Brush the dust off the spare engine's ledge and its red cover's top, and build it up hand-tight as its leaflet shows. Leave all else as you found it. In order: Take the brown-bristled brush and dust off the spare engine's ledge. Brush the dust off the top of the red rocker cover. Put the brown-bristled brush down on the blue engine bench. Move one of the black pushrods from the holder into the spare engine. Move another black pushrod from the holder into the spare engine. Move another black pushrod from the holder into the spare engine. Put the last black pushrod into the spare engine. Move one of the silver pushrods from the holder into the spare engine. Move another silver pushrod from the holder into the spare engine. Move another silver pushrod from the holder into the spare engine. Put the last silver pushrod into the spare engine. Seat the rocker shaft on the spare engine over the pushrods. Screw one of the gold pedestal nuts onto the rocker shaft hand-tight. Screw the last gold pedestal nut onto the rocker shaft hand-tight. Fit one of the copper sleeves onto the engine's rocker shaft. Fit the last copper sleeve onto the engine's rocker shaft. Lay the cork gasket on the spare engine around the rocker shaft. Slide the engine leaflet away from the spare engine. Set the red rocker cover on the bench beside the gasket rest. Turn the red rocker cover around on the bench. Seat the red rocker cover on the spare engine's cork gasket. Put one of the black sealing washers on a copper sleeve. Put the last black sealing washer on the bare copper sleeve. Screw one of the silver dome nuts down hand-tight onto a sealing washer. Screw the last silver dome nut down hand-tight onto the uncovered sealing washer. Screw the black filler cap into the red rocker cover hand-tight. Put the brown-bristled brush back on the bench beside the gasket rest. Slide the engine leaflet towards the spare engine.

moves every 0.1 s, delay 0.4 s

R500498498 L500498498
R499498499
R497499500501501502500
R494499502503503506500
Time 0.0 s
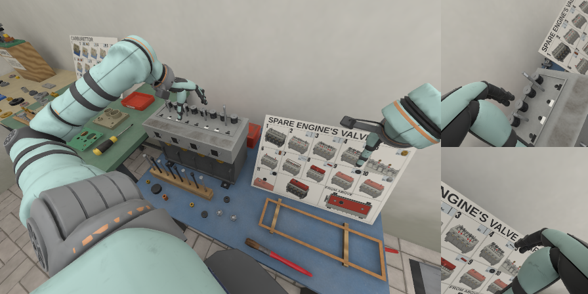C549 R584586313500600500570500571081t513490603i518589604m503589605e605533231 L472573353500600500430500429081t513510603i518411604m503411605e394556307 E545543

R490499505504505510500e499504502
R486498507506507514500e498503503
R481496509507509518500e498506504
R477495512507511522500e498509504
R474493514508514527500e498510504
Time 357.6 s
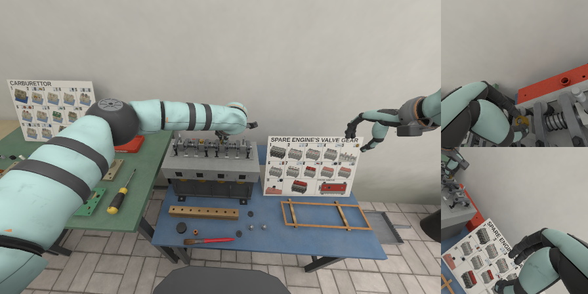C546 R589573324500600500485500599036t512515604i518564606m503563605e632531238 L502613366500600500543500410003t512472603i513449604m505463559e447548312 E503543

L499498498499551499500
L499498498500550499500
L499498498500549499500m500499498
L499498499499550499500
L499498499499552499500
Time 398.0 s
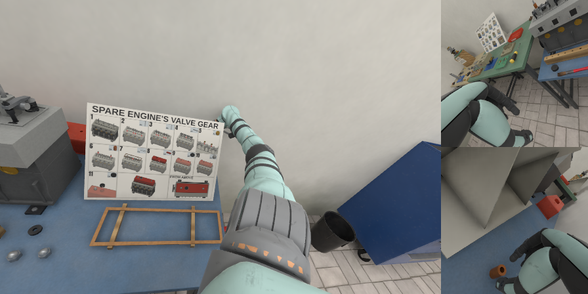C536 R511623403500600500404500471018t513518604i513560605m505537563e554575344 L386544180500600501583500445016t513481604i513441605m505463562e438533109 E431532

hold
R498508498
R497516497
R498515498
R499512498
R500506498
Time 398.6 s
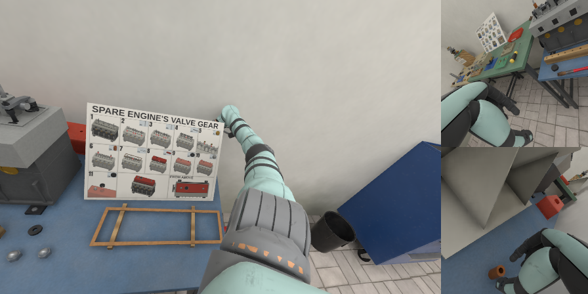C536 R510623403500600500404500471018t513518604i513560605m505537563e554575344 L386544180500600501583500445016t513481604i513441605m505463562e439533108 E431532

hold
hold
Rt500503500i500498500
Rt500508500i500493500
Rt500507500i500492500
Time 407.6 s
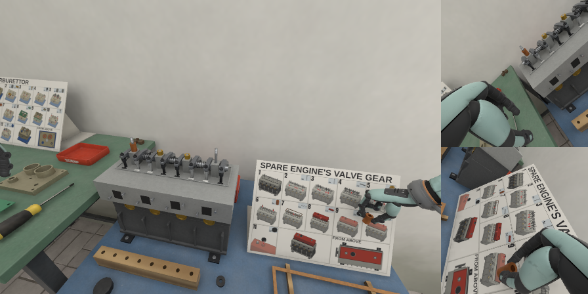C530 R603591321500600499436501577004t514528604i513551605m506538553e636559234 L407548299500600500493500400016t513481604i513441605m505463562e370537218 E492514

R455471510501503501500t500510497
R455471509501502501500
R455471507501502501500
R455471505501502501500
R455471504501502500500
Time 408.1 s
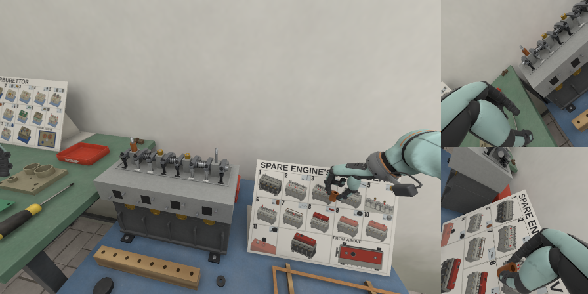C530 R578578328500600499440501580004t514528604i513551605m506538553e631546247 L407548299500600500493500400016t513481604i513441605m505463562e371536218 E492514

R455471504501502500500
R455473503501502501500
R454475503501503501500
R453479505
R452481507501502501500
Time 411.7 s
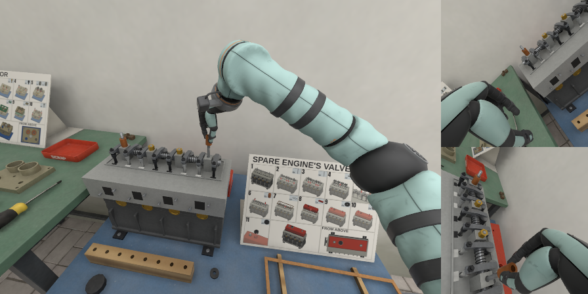C532 R492550342500600500445500583004t513528604i513551605m506538553e569538301 L402547292501600500500500400016t513481604i513441605m505463562e371535209 E488517

E407559
E442537
hold
hold
hold
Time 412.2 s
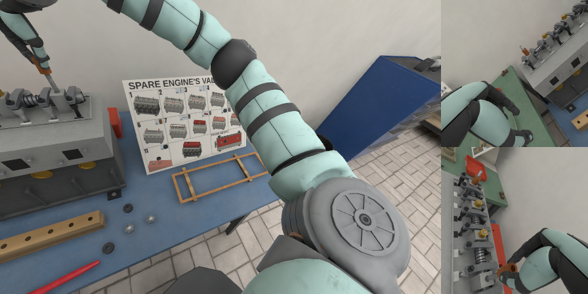C549 R422542319500600500407500537004t513528604i513551605m506538553e509530330 L377539227500600501557501418016t513481604i513441605m505463562e400527141 E452540

hold
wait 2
R502506500 L509503510t500498500i500502500
R502513500 L518508520501500499500t500497500i500503500
R501516501 L525512529502501498500t500493499i500507499m500500498
R501516501 L529516534502501498500t500499500i500501500m500501500
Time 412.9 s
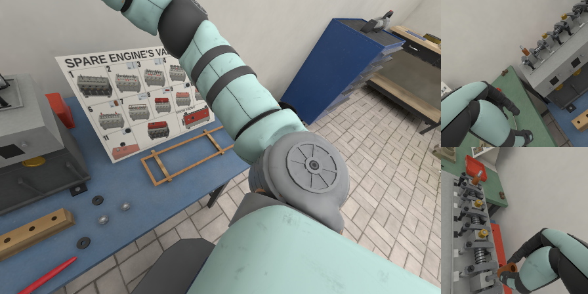C552 R409541308500600500403500523004t513528604i513551605m506538553e493529332 L378538211500600501569500427016t513481604i513441605m505463562e413526129 E444545

R502513500 L531518535502501498500t500495499i500504499m500500499
R502508500t500507498i501492497 L532518535503502497500t500502500i500498500m500500501
R502503500t500502499i500497499 L533519534503502497500
R502498500t500499500i500501500 L533520533502501497500
R501485500t500499500i500501500 L533521532502501498500e485516537
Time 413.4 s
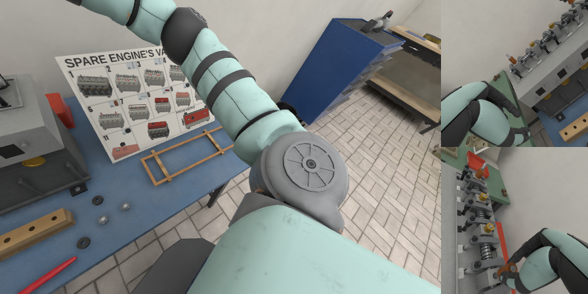C552 R409548308500600500403500523005t513527604i513551605m506538553e494533333 L388544222502600502568500427009t513476604i513445605m505463561e407530136 E444545

R503472500 L534521531503502498500e487519537
R511467504499502500500i500501500 L534522530503502497500
R521469508499504501500t500498500i500503500 L533523530503501497500
R535483514498505502500i500503500m500500501 L534523530503501497500
R546500520497506501500t500497500m500501503 L535523529502501497500
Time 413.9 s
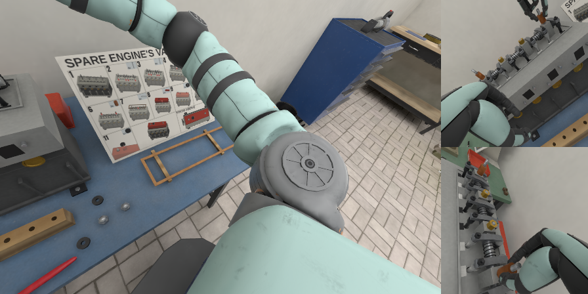C552 R409548308500600500403500523007t513526604i513552605m506538553e494533333 L405556241507600506566500425012t513478604i513443605m505463562e398537153 E444545

R550511521497506501500m500498506 L534524529502501498500e500524541
R550516519497506501500m500498506 L533526527503502498500
R548519517497507501500m500499505 L532528525503502497500
R547521516497507500500t500499501m500501503 L532529524503501497500
R547523516497506500500m500500502 L532529523503501498500
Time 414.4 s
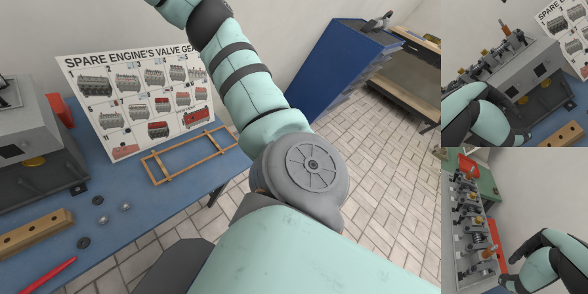C552 R423538314497600497405498530011t513524604i513556605m506538554e506527339 L424570258513599510565500424012t513478604i513443605m505463562e394544175 E444545

R547524516497506501500m500500502 L532530522503501498500
R547525515497506501500 L533530522503501497500
R546526515497507500500 L533529522502501497500
R545526514497507500500 L533527522502501497500
R545526513498506501500 L534526522503501497500
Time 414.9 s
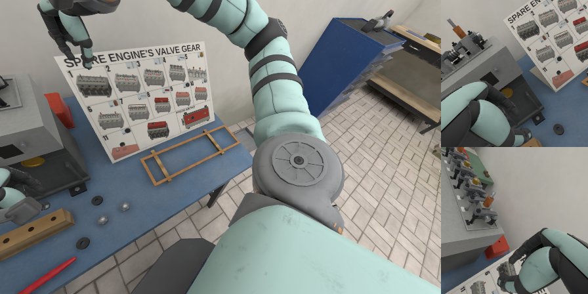C552 R449550324493600493409497542012t513522605i513557605m506537561e538531346 L442586273517597514563500422012t513478604i513443605m505463562e399559196 E444545

R544526513498506501500 L535525523503501498500
R544525514497506501500 L535524524502501499500
R545526515497506502500 L535523524502501499500
R544526515497507502500 L533522523
R544526514497507501500 L525518518
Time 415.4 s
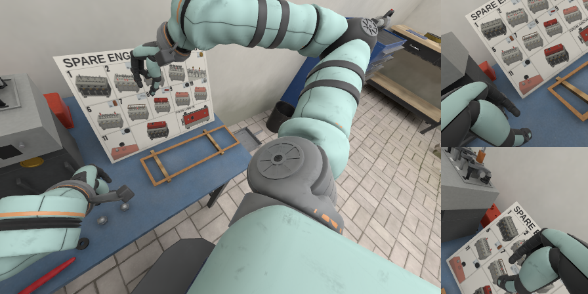C552 R474565332490599489415497553012t513522605i513557605m506536562e573516332 L461603286523596517561500421012t513478604i513443605m505463562e410574211 E444545

R544527513498506501500 L516513512
R543527513498506501500e508501492 L507507505
R543527513498507501500e511507496 L502501500
R544527512498507501500e520519496
R545528510498507500500
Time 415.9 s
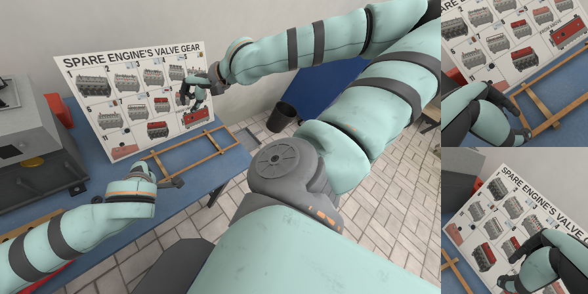C552 R499581341484598485423497563012t513522605i513557605m506536562e583500312 L479616300524595519560500420012t513478604i513443605m505463562e426582224 E444545

R545530507497506500500 L500499499
R545531504497506501500
R543532501497506501500e522534483
R540532499498506500500e509518492
R531526498499504500500e503509499
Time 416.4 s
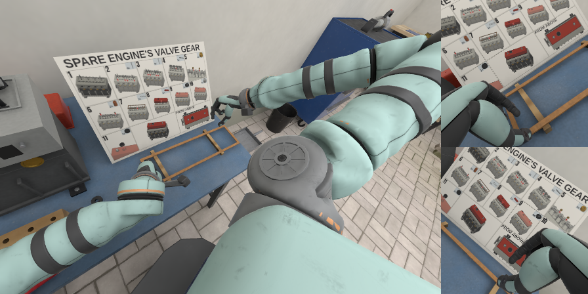C552 R523597348479596484432497573012t513522605i513557605m506536562e593507307 L481618301525595519560501420012t513478604i513443605m505463562e428583225 E444545

R521519498e501506503
R511509498500501499500
hold
hold
hold
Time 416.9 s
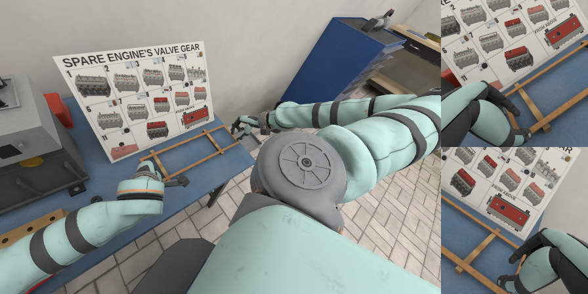C552 R544615349474595482440499580012t513522605i513557605m506536562e604524298 L481618301525595519560501420012t513478604i513443605m505463562e428583225 E444545

hold
hold
R499498498 L500498499
L500498500
R500498498
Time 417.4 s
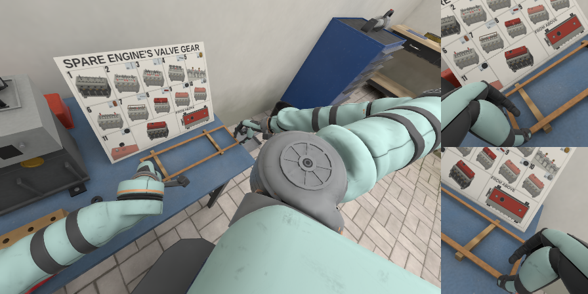C552 R547618349475595482440500580012t513522605i513557605m506536562e604525299 L481618301525595519560501420012t513478604i513443605m505463562e428584225 E444545

hold
hold
hold
R501507500500499500500 L501507495
R502515500 L501515492499500500500
R501513500 L502515495
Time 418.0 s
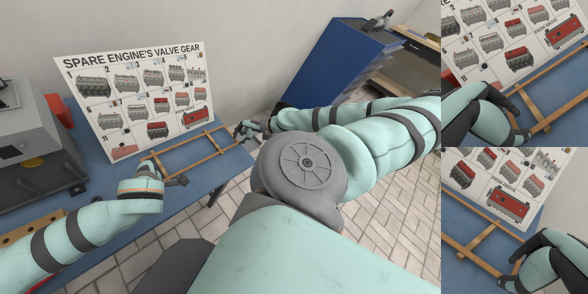C552 R547618349475595482440500580012t513522605i513557605m506536562e604524299 L481618302525595519560501420012t513478604i513443605m505463562e428583225 E444545

R500507499 L503511499
L502505499
R500499498
L500499499
hold
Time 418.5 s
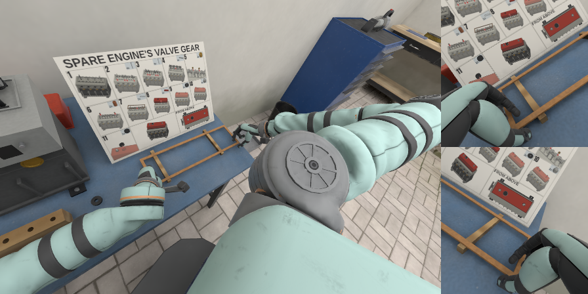C552 R547624349475595481440500580012t513522605i513557605m506536562e605529300 L482624300524595518560500420012t513478604i513443605m505463562e429586223 E444545

R499496499t500504500i500497500 L500497499t500498500i500501500
R496489499t500506500i500495500 L500490499t500496500i500507500e498495504
R492481500t500506500i500495500 L500483499i500508500e497492505
R489473508t500506500i500495500 L500481499t500496500i500504500e498493504
R488466516t500503499i500497499e491480508 L500482499i500504500e499494504
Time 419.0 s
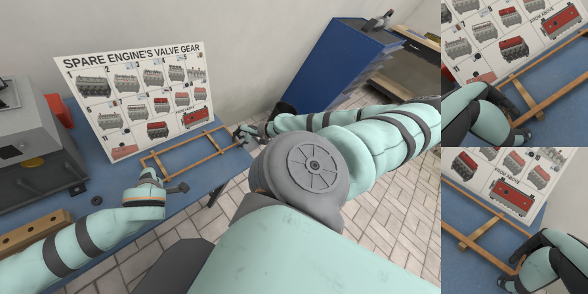C552 R547624349475595481440500580012t513522605i513557605m506536562e605530301 L482625300525595518560500420012t513478604i513443605m505463562e429587223 E444545

R488462520t500507498i501493498m500500499e491481506 L501489499t500497500
R488462520t500502500i500499500m499500500 Lt500497500
R490469516t500504499i500496499 Lt500497500
R493478511t501507498i501494498m500500498e497496502 Lt500498499i501504499
R497487505t500498501i500500501m500500501 Lt499500500i500500501
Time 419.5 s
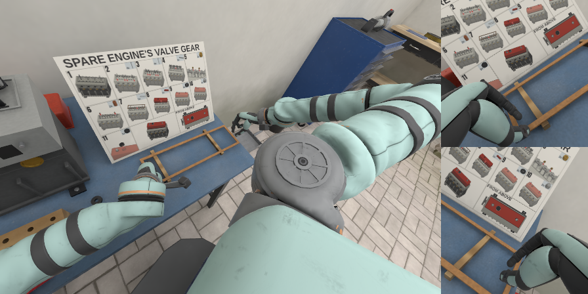C552 R542611354476595481440500580001t513530604i513550605m506537562e602521303 L482617300525595518560500420004t513473604i513450605m505463562e428584225 E444545

Rt500496501 Lt500499500i500502500
Lt500495499i500505498m500500498
Rt500498500 Lt500501500i500500499m499500500
R500498500 Lt500500501i500497501
R498498500 L498498499i499496501m500500501 B500500499
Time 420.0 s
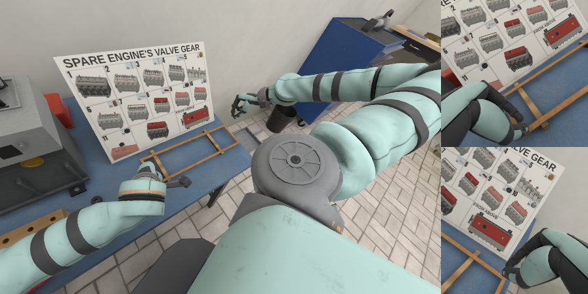C552 R538599361476595481440500580000t513533604i514546605m505536561e599515304 L482617300525595518560500420000t513470604i514453606m505463562e428583225 E444545

R496498501500499500500 L497498499500499500500 B499501496
R493498502 L496499500500498500500i500499500 B498502494
R490498503500498500500 L494498500500498500500 B497503492
R487498504 L492498500500498500500 B496504489
R484498505500498500500 L490499500501498500500 B495504487
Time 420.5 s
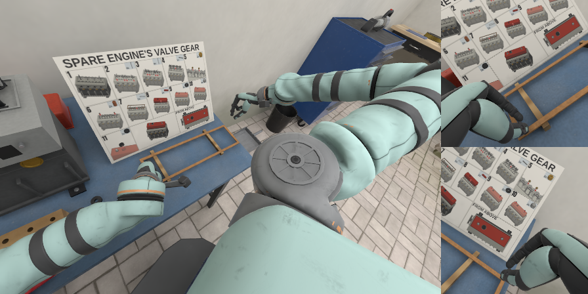C552 R537599361475595481440500580000t513530604i513548606m505536563e598515304 L481617300525595518560500420000t513470605i513453605m505463562e428583225 E444545

R483498506500497500500 L489498500501497500500 B494505486
R481498507500496501500 L488498501500496500500 B494505484
R478498507501496501500 L486499501500496500500 B493506482
R476498508501497500500 L485499501500496500500 B493507480
R475498507500496500500 L485498500500496500500 B493507479
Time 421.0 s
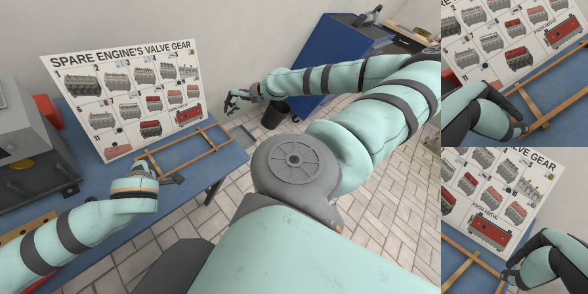C552 R530599364476595480436501577000t513530604i513548606m505536563e594515310 L477617301524595520563500423000t513470605i514452605m505463562e427583223 E444545

R473498507500496500500 L483498500500496500500e493496497 B492507478
R472498508501496500500 L483498501500496500500e493496497 B491507478
R472498507501496500500 L484498500500496500500e495497497 B491507478
R472498506500496500500 L483498499500495501500 B492507477
R471498506500495501500 L483499499500495501500 B492508477
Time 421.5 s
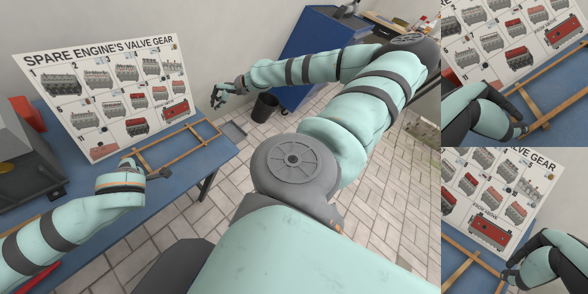C552 R517599369478595478430501572000t513530604i513548606m505536563e587516321 L469617302523595521569499428000t513470605i514452605m505463562e424583221 E444545

R472498506501496501500 L483499499500496500500 B492508478
R473497504501496500500 L483498499501496500500 B492507479
R474498504501496500500 L485498499501496500500 B492506479
R476498504500496500500 L486499498500496500500 B493506480
R478498503500497500500 L487499498500496500500 B494506482
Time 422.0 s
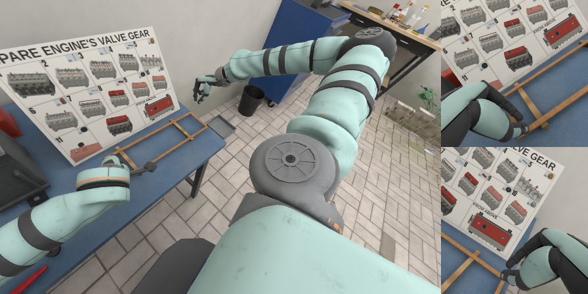C552 R501599374480595476425500566000t513530604i513548606m505536563e578520331 L459617303520595523575500434000t513470605i514452605m505463562e421582219 E444545

R479498502501497501500 L487498498500497500500 B494506484
R481498501501497501500 L489498498500497500500 B494505486
R484497500500498500500 L491498498500497500500 B495504488
R488498501500498500500 L493498498 B496503489
R490499501 L494499499500499500500 B497503491
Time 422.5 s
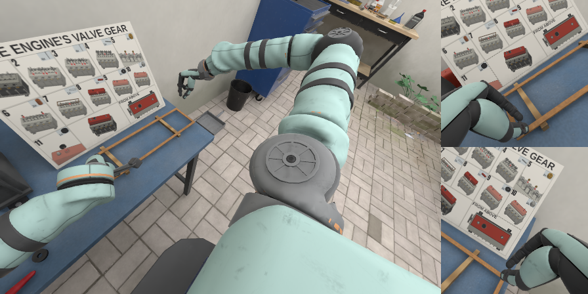C552 R488599377482595475420501560000t513530604i513548606m505536563e569525337 L451617302519595524580500440000t513470605i514452605m505463562e418582216 E444545

R493499499 L496499499500499500500 B498502494
R496497499 L498498498
hold
hold
hold
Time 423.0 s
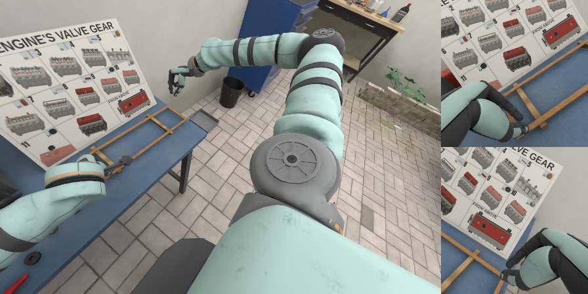C552 R480599378482595474418500557000t513530604i513548606m505536563e564527340 L446617302518595525582499443000t513470605i514452605m505463562e417581214 E444545

R500498498
hold
hold
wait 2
Re501509502
Re504512501
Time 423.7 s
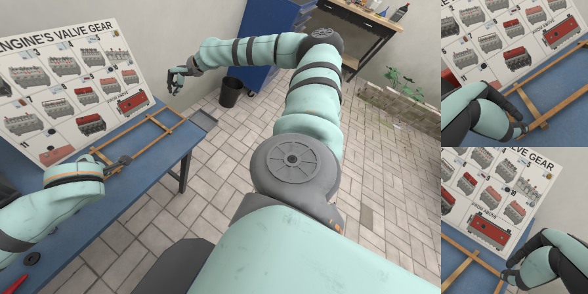C552 R479599378482595474418500557000t513530604i513548606m505536563e563528340 L446617302518595525582499443000t513470605i514452605m505463562e417581214 E444545

Re503511501
Re503512501
Re504515501
Re504517501
Re504519501
Re505524500
